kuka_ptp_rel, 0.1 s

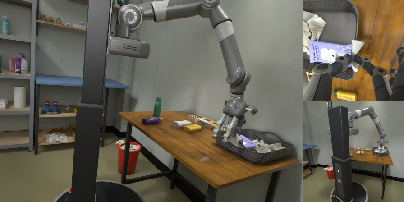R joints 12 67 -21 93 64 34 65, 611 -242 873, 23 8 -97, -91 -33 -24, 0, tips 0 -14 176, 30 110 168, 0 9 179, -30 110 168. Torso joints 968. Base. Camera -46 -1096 1162, 23 95 -19, 97 -21 13

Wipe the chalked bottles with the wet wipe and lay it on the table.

PTP_REL {A1 -0.20, A2 -1.27, A3 0.26, A4 1.31, A5 0.06, A6 -0.50, A7 -1.06}
GRIP(0.0)
SET_thumb({thumb_x 0.0, thumb_y 3.9, thumb_z -1.4})
SET_middle({middle_x 0.0, middle_y -5.2, middle_z -2.9})
